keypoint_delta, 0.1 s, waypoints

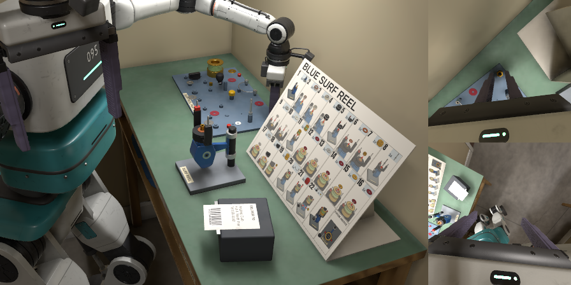R -199 352 560, 0 100 0, -78 0 -63, 128. L 188 716 1210, 1 100 0, -21 0 -98, 31. Base. Camera 757, 1 56 83, 100 -1 0

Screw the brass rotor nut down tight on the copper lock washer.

R501500501498501500499500499 L500505499 B500500500
